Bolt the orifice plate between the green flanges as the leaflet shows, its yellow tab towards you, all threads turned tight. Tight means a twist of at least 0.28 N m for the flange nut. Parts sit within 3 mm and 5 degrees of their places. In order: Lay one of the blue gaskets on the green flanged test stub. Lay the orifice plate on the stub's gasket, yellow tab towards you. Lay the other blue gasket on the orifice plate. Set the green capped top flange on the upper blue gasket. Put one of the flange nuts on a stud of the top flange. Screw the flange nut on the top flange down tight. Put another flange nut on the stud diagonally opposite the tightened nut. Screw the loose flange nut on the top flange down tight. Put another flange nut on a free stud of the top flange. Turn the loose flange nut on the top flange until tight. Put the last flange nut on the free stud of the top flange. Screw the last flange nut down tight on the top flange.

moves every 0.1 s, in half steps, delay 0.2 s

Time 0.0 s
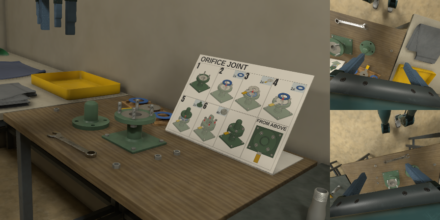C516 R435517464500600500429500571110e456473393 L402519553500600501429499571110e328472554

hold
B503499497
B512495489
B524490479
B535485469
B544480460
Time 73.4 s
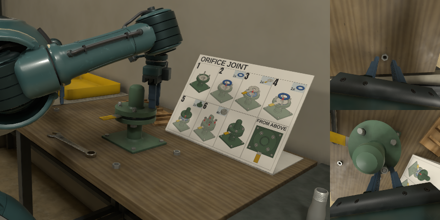C516 R495573512500600500505500600027e497511437 L400595577504600492412500452034e327546557

R497500505498384500500e499508504
R495502505498382502500
R497500503500400502488
R500500500500482500500
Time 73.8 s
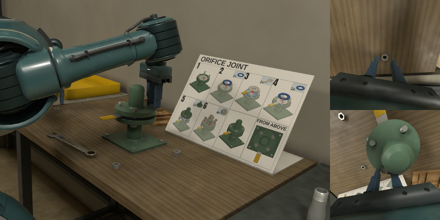C516 R494573513500600500425500566027e497514438 L400595577504600492412500452034e327546557

R503500497500570498500
R503500495500610500500
R503500495502618500500
R501500494502618498500e497480493
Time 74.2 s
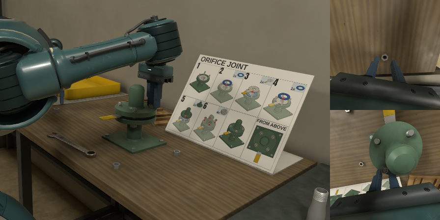C516 R495573513500600500447500585018e497514437 L400595577504600492412500452034e327546557

R499500494502618498500
R499500494502616500500
R497500495502616500500
R497500495502616498500e492476498
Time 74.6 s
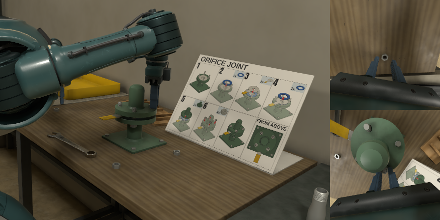C516 R495573511500600500534500594018e497510436 L400595577504600492412500452034e327546557

R497500497502600498510
R500500500500518500509
R503500503500430500500
R503500505500390500500
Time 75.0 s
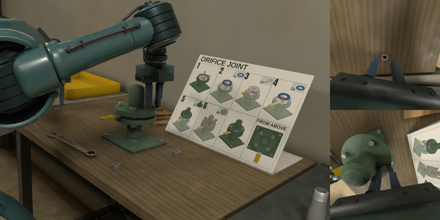C516 R494573511500600500579500561027e496507436 L400595577504600492412500452034e327546557

R503500505498382500500e503514505
R503500507498384500500
R501500506498382500500
R497500505498382502500
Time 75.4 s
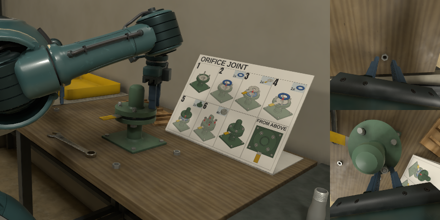C516 R495573512500600500505500600027e497511437 L400595577504600492412500452034e327546557

R497500505498382500500
R497502505498384500500
R497500503498400502488
R500500500500482500500e498494500
